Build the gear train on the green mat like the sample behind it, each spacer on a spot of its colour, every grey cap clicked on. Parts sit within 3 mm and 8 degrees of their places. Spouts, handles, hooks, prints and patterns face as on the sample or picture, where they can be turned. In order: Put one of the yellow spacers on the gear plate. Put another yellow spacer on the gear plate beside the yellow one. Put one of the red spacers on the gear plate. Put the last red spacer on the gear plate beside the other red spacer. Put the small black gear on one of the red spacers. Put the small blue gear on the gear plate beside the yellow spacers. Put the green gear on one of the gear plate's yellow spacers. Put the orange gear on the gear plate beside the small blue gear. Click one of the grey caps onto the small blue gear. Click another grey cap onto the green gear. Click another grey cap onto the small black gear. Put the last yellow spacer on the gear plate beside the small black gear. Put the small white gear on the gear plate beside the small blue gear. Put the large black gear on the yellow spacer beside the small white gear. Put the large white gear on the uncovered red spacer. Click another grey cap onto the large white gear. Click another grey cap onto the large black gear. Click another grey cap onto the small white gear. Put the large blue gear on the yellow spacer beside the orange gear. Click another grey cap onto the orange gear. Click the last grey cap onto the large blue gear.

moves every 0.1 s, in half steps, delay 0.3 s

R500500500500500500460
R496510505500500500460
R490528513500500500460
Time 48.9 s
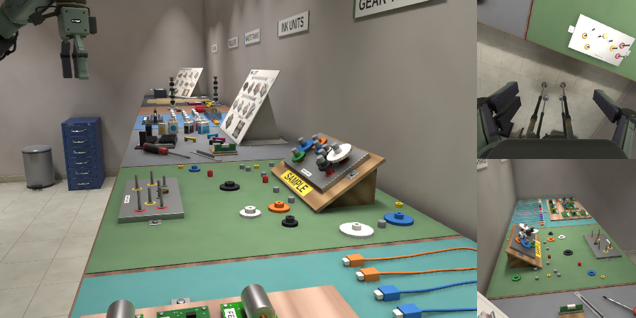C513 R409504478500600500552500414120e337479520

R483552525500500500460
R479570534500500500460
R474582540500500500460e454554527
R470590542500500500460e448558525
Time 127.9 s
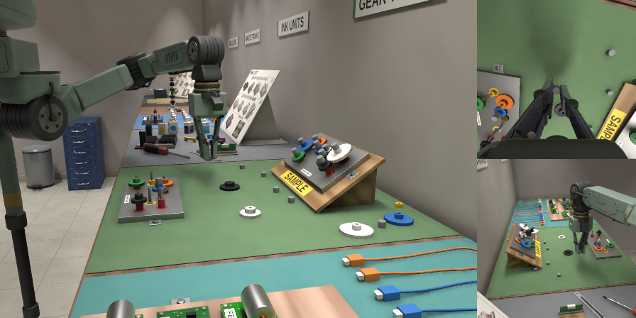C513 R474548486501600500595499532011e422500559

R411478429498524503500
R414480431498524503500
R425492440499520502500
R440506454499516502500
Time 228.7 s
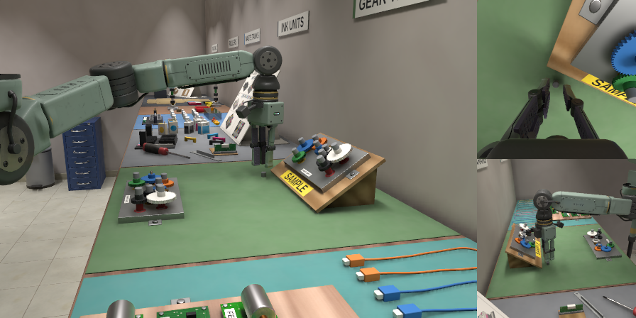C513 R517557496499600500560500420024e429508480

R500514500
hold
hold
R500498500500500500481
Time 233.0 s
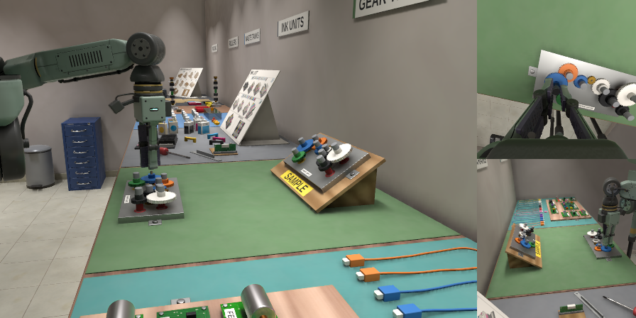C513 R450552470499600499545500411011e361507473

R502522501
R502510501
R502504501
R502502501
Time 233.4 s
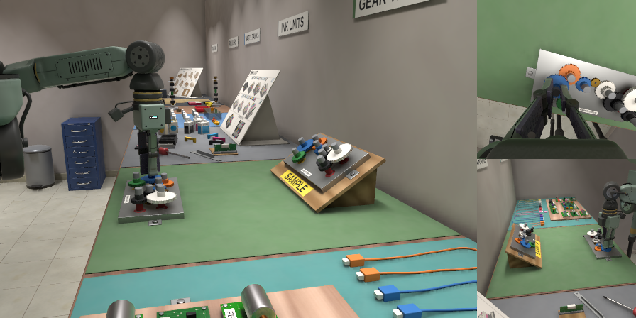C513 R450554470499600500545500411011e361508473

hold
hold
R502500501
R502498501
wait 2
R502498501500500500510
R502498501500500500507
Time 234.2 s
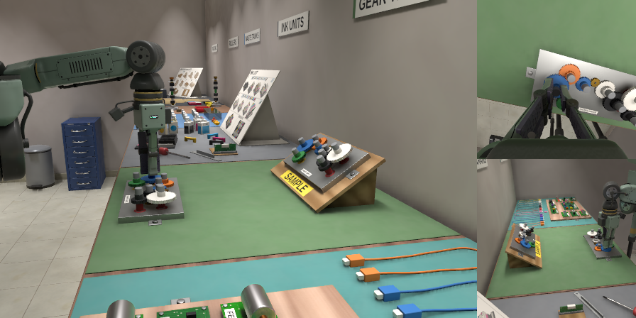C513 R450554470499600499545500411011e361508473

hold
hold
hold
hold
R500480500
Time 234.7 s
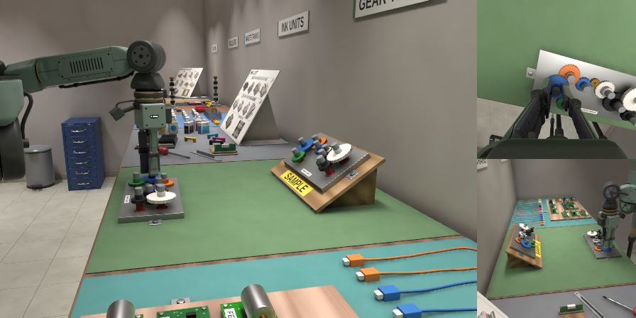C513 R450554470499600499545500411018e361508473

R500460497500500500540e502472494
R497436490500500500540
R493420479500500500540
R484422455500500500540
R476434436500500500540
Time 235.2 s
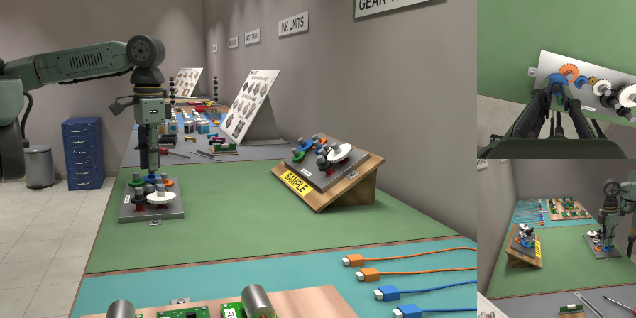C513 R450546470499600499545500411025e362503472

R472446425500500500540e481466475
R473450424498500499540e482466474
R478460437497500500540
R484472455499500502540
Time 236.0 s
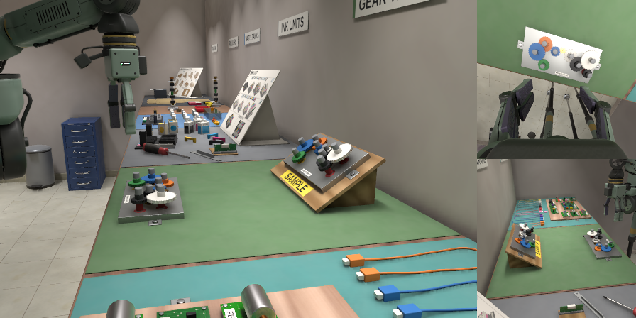C513 R442526449500600500545500411091e357491465

hold
hold
hold
R505510514500500500460
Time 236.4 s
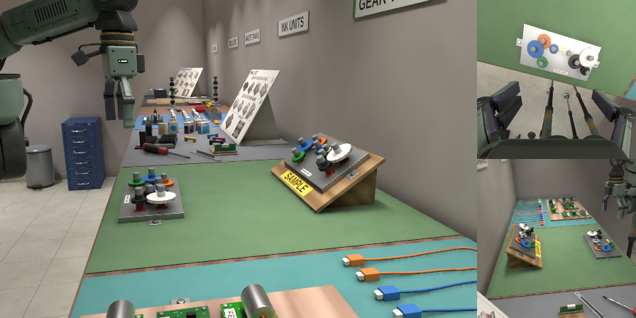C513 R441525448499600500545500411119e358491465

R509522527500500500460
R516538548500500500460e505522514
R521548564500500500460e505528516
R522556573500500500460e510534520
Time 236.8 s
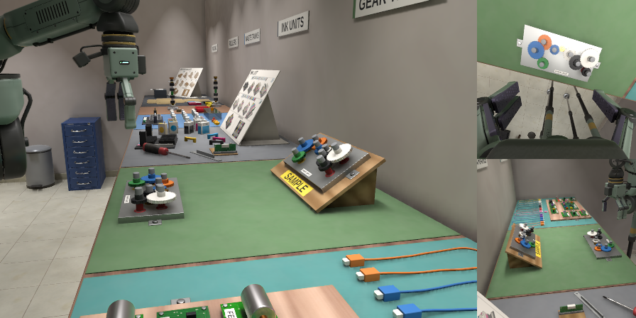C513 R442527451499600499545500411113e358493466

R522556573501500498460e510536520
R521558562501500498460
R516554548501498498460
R509542527503498500460
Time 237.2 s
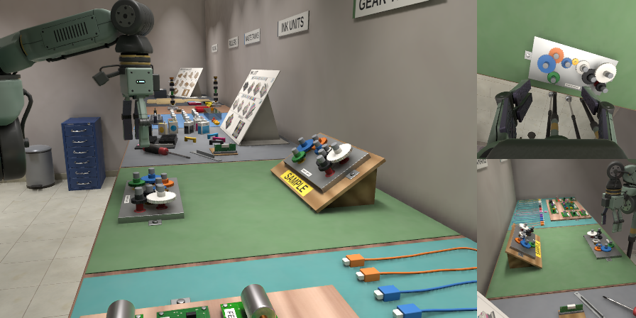C513 R447538465499600498545499411078e360500470

R503528510503500500460
R500514500501500498460
R500504500501500498460
R500500500500500500467
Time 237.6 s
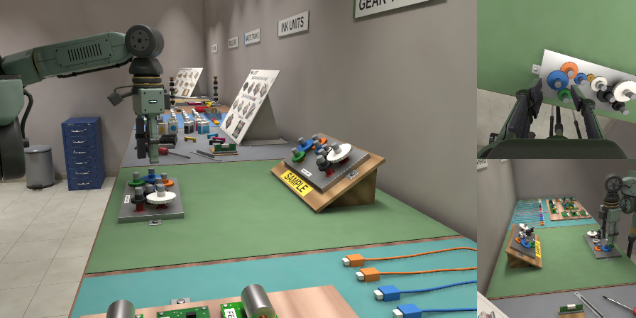C513 R449547471499600499545500411042e361505472

hold
R500500500
hold
hold
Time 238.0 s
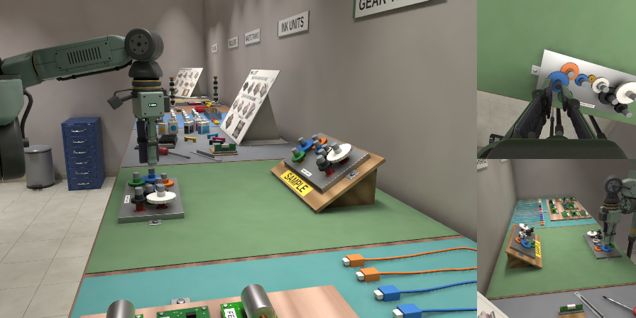C513 R449548471499600499546499411006e361505472

R500508500
R500518497
R500524497
R500524500
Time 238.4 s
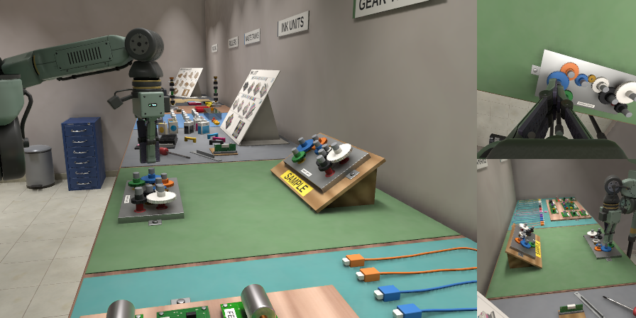C513 R449548471499600499546500411000e361505473

R500522500
R500530500
R500536500
R500538500
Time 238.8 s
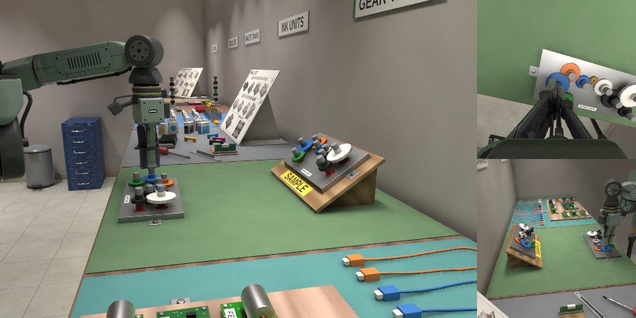C513 R449551471500600499546500411000e361507473

hold
hold
R502522501
R502504501
R502486501e502484497
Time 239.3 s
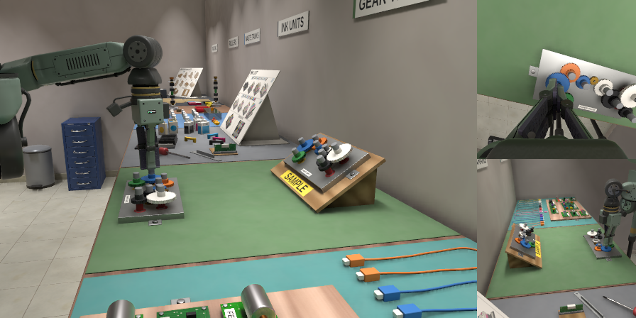C513 R449552471500600500546500411000e360508473

R502468501
R500464500
R500476500
hold
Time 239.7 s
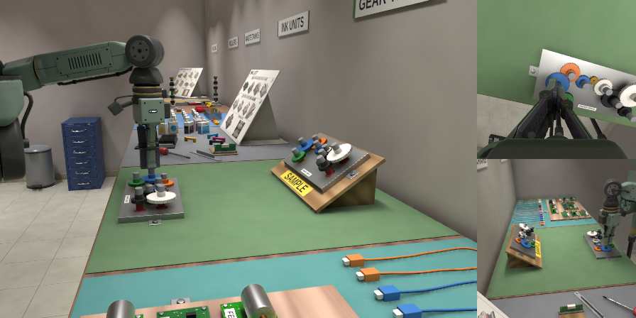C513 R449550471499600499546499411000e361505472

hold
hold
R498474499500500500540
R496446495500500500540
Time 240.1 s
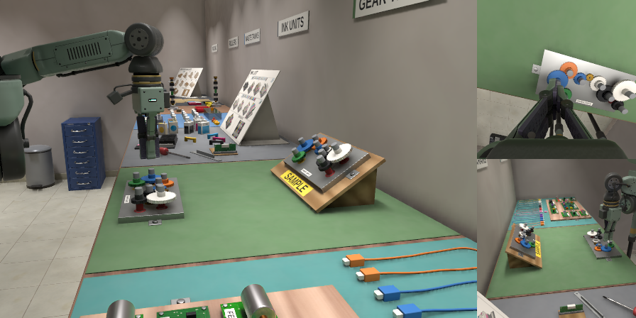C513 R449545471499600499546499411000e361504472

R487422475500500500540
R478416453500500500540e490454477
R476424449500500500540e488456476
R481446460500500500540e490468480
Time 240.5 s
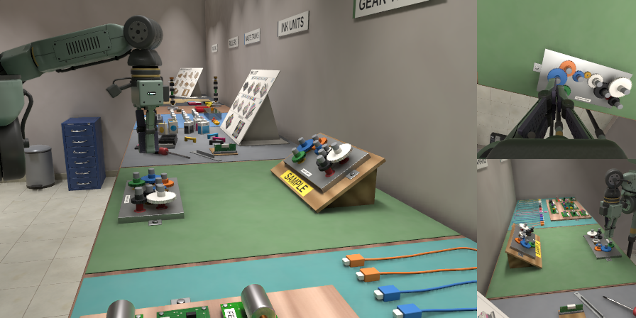C513 R448536469500600499546499411010e361499471

R490472477499500502540e495486491
R495490491499500502540
R498500499499500502540
R500502500500500500540
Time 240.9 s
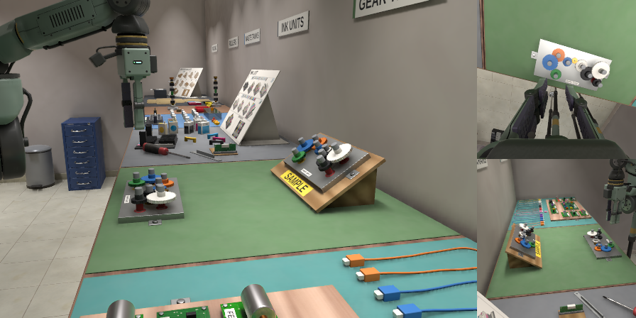C513 R444524461500600500545500411041e359493467

R502502501500500500536
hold
R500500500
hold
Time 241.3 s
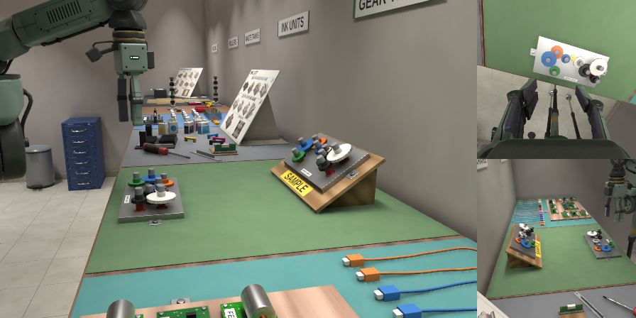C513 R444524460499600500545500411077e359493467

hold
hold
hold
hold
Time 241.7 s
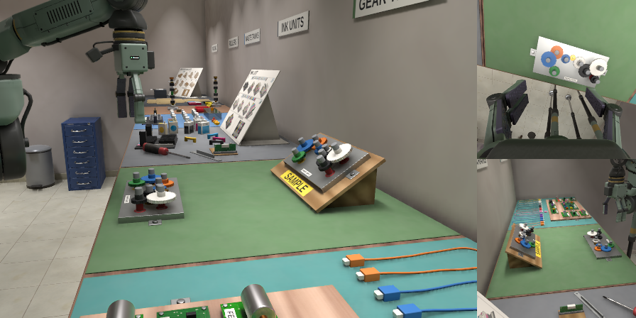C513 R444524460499600499545500411100e359493467

hold
hold
hold
hold
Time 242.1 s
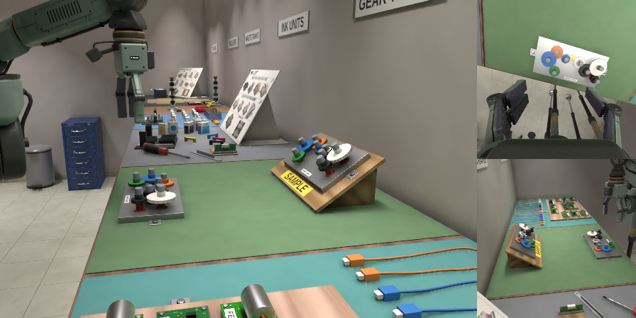C513 R444524460499600499545500411100e359493467

hold
hold
hold
hold
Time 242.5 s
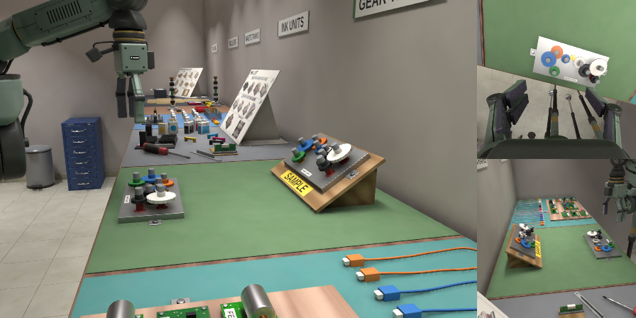C513 R444524460499600499545500411100e359493467

done
